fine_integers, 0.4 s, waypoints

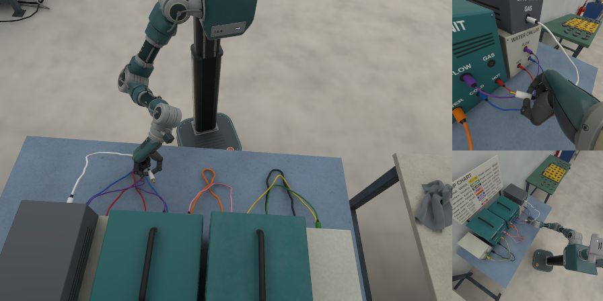R 517 -382 159, 50 3 -87, 3 -100 -1, 2, tips 18 34 106, 18 57 108, 7 45 63, -10 43 56, -22 42 51. Base. Camera 973 -333 1108, -44 21 -87, 31 95 8
51692,-38201,15940,-30147,-450,-8090,176,1780,3429,10633,1845,5729,10754,659,4480,6258,-1013,4312,5586,-2193,4197,5061,0,0,0

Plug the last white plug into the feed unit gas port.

55517,-40589,16185,-30709,5164,-8125,0,1995,5328,9513,2251,3940,9690,659,4482,6250,-1025,4332,5571,-2153,4197,5050,-4,-2,4
